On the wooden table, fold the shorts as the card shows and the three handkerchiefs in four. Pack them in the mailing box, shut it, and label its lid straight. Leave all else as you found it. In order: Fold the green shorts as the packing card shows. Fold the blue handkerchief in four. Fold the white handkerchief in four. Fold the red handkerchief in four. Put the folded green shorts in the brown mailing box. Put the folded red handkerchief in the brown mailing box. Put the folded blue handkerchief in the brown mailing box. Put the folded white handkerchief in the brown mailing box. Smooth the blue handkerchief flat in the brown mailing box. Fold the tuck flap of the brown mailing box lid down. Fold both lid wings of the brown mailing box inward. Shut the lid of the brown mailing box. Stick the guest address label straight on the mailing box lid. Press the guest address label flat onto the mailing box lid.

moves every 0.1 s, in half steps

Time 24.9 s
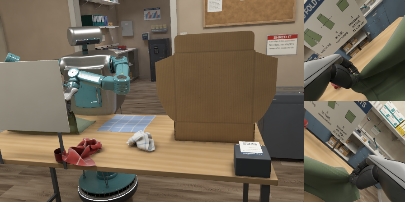C515 R283572598498600493471493405000t515545622i519559625m503556624e250547681 L373597581498600493518507598000t513455622i523443625m504441625e449565591

R512494547496494501500i500475488 L506496525496506501500e506490499
R511494545494494503500 L506496525494506499500e506484497
R512494547494496503500 L506496525494508499500e506482497
R511494543496496501500 L506498525496508501500e506486497
R508496527 L505498515e504490497
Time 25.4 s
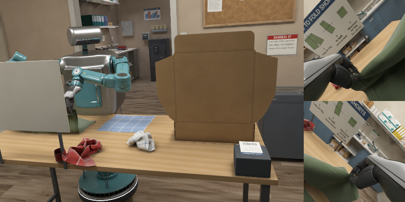C515 R286570609497599488475488404000t517545622i523558625m503555624e249546693 L375597587497599488524512596000t514455622i523443625m504442625e450562591

R504498510
hold
hold
hold
hold
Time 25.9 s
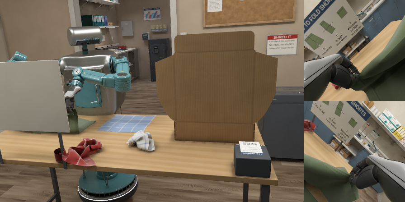C515 R286570610497599488475488404000t517545622i523558625m503555624e249546694 L375597587497599489524512596000t513455622i523443625m504442625e451562591

hold
hold
hold
hold
hold
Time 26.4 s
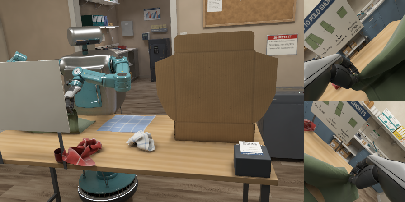C515 R286570610497599489475488404000t517545622i523558625m503555624e249546694 L375597587497599489524512596000t514455622i523443625m504442625e451562591

hold
hold
hold
hold
hold
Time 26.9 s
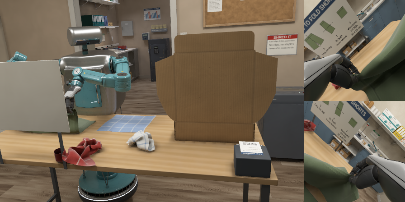C515 R286570610497599489475488404000t517545622i523558625m503555624e249546694 L375597587497599489524512596000t513455622i523443625m504442625e451562591

hold
hold
hold
R500500498 B499500500
R499500496 L499500496 B498499500
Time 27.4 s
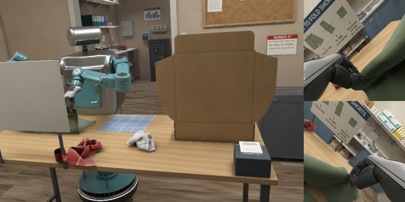C515 R286570610497599489475488404000t517545622i523558625m503555624e249546694 L375597587497599489524512596000t514455622i523443625m504442625e451562591

R501500496 L501498496
R501500494 L501498494498500500500 B497499500
R501500492 L502500489 B496498500
R503498491 L502500489 B495498500
R502498489 L502500489 B495498500
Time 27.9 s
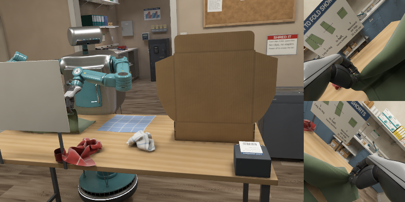C515 R286570610497599489475488404000t517545622i523558625m503555624e249546694 L375596587497599488524512596000t514455622i523443625m504442625e451561593

R504500485 L504500485 B494497500
R503500483 L503500483 B493496500
R501500484 L501500484 B492496500
R501500482 L503500481 B492497500
R505500479 L505500479 B491496500
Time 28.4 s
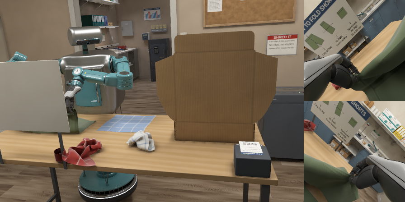C515 R286570610497599489475488404000t517545622i523558625m503555624e248546693 L375597587497599488524512596000t514455622i523443625m504442625e453561598

R504498477 L504500477 B490496500
R502498477e503494479 L502498477 B490495500
R504498475498500500500 L504498477 B489495500
R506500473 L506500475 B489495500
R504500473 L506500473 B488495500
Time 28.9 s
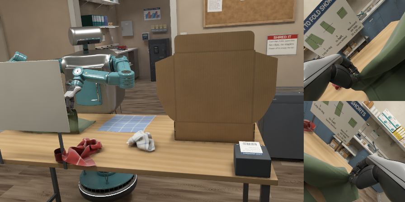C515 R286570610497599488475488404000t517545622i523558625m503555624e248546693 L375596587497599488524512596000t514455622i523443625m504442625e455561605

R506500473 L505500471 B487494500
R505500471 L505500471 B487494500
R503500471 L505498471 B487494500
R505500469 L505500467 B486494500
R507498466 L505500467e508490501 B486494500
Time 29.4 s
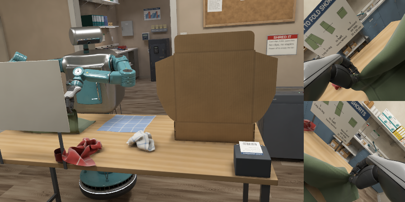C515 R286570610497599488475488404000t517545622i523558625m503555624e249547694 L375597587497599488524512596000t514455622i523443625m504442625e456560613

R505498467 L507500468 B486493500
R505498467 L507500466 B485493500
R505500467 L505500467 B485493500
R507500466 L507498466 B485494500
R506500465 L506498465 B485493500
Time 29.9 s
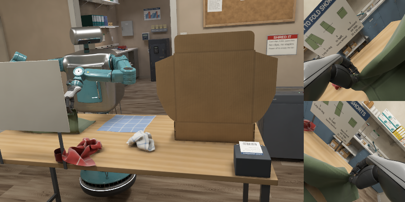C515 R286570610497599488475488404000t517545622i523558625m503555624e250547694 L375597587497599488524512596000t514455622i523443625m504442625e456559622

R506500465 L506500465 B484493500
R505498467 L504500465 B484493500
R507498466 L506500465 B485493500
R506500465 L506500465 B485493500
R504502465 L506500465 B485493500
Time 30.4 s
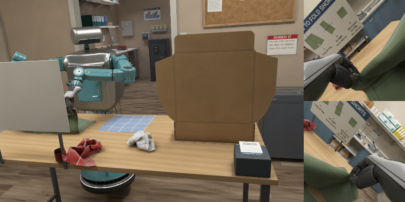C515 R286570610497599489475488404000t517545622i523558625m503555624e252547696 L375597587497599488524512596000t514455622i523443625m504442625e454559632

R505498467 L507498466 B485494500
R507498466 L507498466 B485494500
R509500466 L505500467 B486493500
R505500467e515492479 L505500469 B486493500
R503500469 L503500469 B486494500
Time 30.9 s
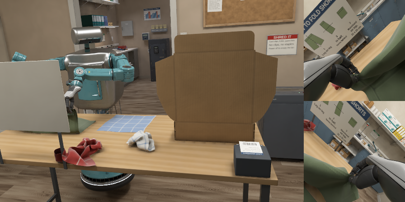C515 R286570609497599488475488404000t517545622i523558625m503555624e255546698 L375597587497599488524512596000t514455622i523443625m504442625e452558640

R507498470 L505500471 B486494500
R507498470 L507500470e495492497 B487494500
R503500471 L505500471 B487494500
R503500471 L505498471 B488495500
R504498473 L506498473 B489495500
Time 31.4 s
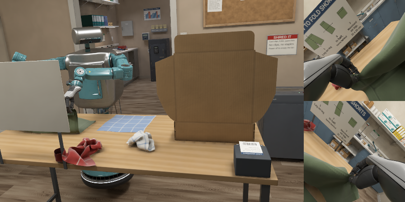C515 R286570610497599488475488404000t517545622i523558625m503555624e259546700 L375596587497599488524512596000t514455622i523443625m504442625e449557648

R506498475 L506500475 B489495500
R504500477 L502500477 B489495500
R503500479 L503498479 B490496500
R503500479i497475488 L505498479 B491496500
R503500479 L505502479 B492496500
